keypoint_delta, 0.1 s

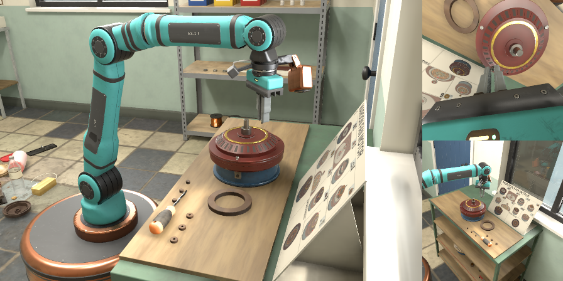R 127 416 1058, 0 100 0, -41 0 91, 9. Base. Camera 620, -1 41 91, 100 4 0

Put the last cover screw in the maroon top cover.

R535533542498500494503500505 B500500500
